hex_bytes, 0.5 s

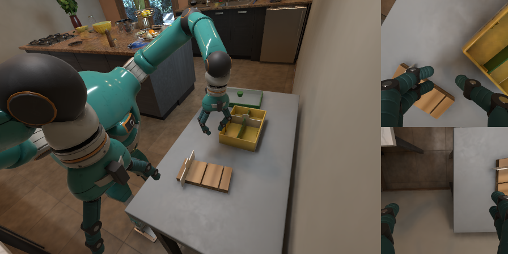R -154 304 157, 0 100 0, 43 0 90, 126, tips 0 -75 146, 12 74 147, -12 74 147. L 30 436 493, -10 100 -2, 97 10 22, 30, tips 0 24 145, 12 -23 147, -12 -23 146. Base. Camera 552, -8 64 76, 99 13 0

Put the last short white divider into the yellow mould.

8008008008008008000008008008008008008008008008005FD44F89780986AC2CC34800800800800800800800800800800800800
